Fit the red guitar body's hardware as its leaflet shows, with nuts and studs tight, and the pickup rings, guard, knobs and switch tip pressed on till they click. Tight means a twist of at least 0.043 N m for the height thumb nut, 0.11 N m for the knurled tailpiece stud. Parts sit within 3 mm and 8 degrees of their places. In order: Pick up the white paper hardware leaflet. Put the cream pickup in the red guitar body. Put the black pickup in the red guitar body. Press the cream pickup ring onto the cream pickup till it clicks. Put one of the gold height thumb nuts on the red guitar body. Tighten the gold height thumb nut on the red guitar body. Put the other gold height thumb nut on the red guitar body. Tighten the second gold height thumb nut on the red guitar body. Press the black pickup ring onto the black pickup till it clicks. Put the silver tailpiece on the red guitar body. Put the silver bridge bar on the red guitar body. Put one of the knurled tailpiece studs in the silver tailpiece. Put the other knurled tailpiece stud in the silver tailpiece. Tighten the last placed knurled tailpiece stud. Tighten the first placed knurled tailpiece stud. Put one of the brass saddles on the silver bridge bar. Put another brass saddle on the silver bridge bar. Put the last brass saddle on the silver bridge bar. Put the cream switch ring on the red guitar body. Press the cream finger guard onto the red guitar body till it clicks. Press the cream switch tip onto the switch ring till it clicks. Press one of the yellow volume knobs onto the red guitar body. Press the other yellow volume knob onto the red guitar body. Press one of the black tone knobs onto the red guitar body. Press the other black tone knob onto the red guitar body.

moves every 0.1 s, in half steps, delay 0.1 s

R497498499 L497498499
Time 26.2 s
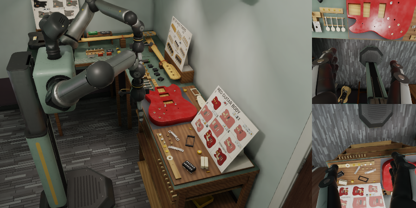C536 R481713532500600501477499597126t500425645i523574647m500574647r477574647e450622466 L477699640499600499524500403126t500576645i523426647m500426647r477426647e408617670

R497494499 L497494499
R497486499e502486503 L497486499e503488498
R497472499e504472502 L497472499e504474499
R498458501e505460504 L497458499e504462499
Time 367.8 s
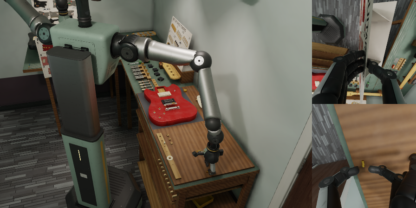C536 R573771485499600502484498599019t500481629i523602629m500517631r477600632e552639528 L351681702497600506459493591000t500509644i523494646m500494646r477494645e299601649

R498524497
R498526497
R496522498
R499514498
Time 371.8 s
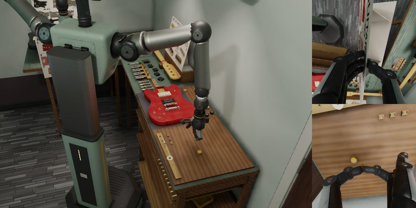C536 R560754531500600502480498598001t500488629i523587641m500506630r477582643e549607535 L351681702497600506459493591000t500509644i523494646m500494646r477494645e299601649

R463498619500498500500
R464498617500496500500
R464498617
R465498618500498500500 Li500514493r500514493
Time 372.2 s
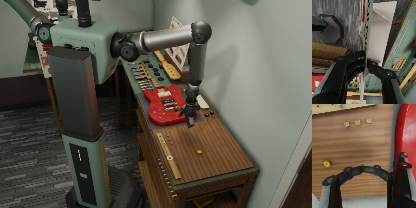C536 R551754557500600502478498598001t500488629i523587641m500506630r477582643e549608536 L351681702497600506459493591000t500509644i523494646m500494646r477494645e299601649

R464498617500498500500
R463498619500496500500
R465498618
R467498622502498499500
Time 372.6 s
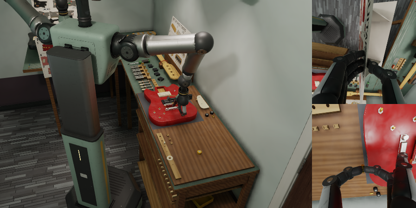C536 R543754584499600501476498597002t500488629i523587641m500507631r477582643e553620537 L351681702497600506459493591000t500509644i523494646m500494646r477494646e299601649

R468498619
R467500615500498500500
R469506609
R476526580499498498500e484616568
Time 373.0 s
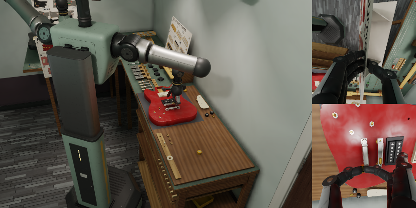C536 R537754607499600502475498597002t500488629i523587641m500507631r477582643e555653540 L351681702497600506459493591000t500509644i523494646m500494646r477494646e299601649

R484542544e492554553
R492532517
hold
hold
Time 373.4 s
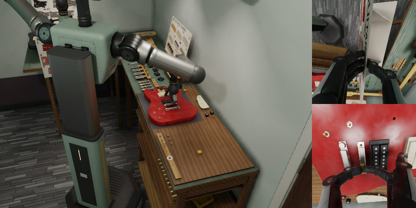C536 R533761620499600501474499597002t500488629i523587641m500507631r477582643e553669551 L351681703497600506459493591000t500509644i523494646m500494646r477494646e299601649

hold
hold
R499500498
R496500498501500497500
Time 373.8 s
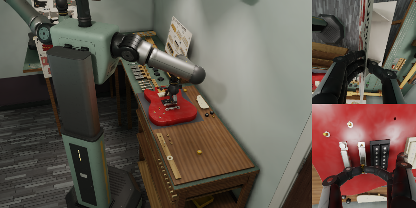C536 R533761619499600501474498597002t500488629i523587641m500507631r477582643e553669551 L351681702497600506459493591000t500509644i523494646m500494646r477494646e299601649

R491502497503500491500
R488502496504500488500e500502507
R487502494503500486500e500502512
R489502498505500485500e499506510
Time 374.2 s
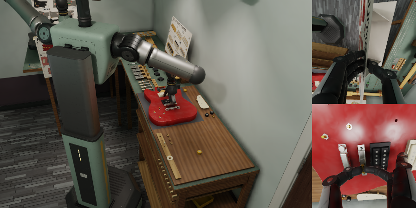C536 R531762619506600503474499597002t500488629i523587641m500507631r477582643e553670551 L351681702497600506459493591000t500509644i523494646m500494646r477494646e299601649

R489506498505500490500e497508507
R496508498503500493500e498504508
R499506498e499500510
Re501496509
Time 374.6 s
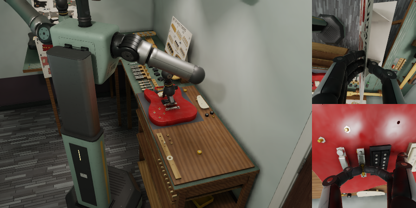C536 R530763619513599505474498597002t500488629i523587641m500507631r477582643e553670553 L350681702497600506459493591000t500509644i523494646m500494646r477494646e299601649

R498500497
R495500496
R494500494498500508500
R498500497494498520500
